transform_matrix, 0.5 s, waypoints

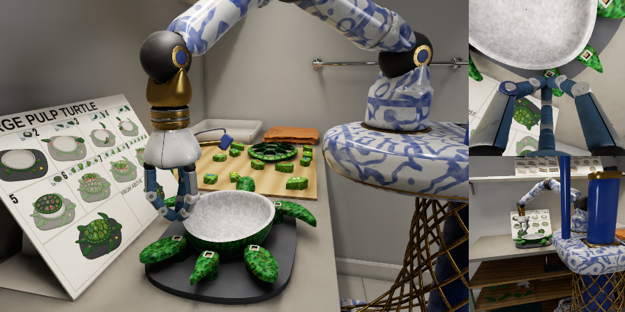R 479 396 901, 0 0 -100, -5 100 0, 1, tips 0 -10 146, 7 3 146, -7 3 146. Base. Camera 272 847 1149, 22 -93 -29, -97 -23 -1
matrix: -0.999 -0.048 -0.002 0.479 -0.048 0.999 -0.003 0.396 0.002 -0.003 -1.000 0.901; gripper: 0.001; thumb: 0.000 -0.010 0.146; index: 0.007 0.003 0.146; middle: -0.007 0.003 0.146
base: 0.000 0.000 0.000

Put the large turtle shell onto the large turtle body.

matrix: -0.999 -0.039 -0.007 0.453 -0.039 0.999 -0.007 0.202 0.007 -0.007 -1.000 0.911; gripper: 0.060; thumb: 0.000 -0.038 0.147; index: 0.033 0.019 0.147; middle: -0.033 0.018 0.147
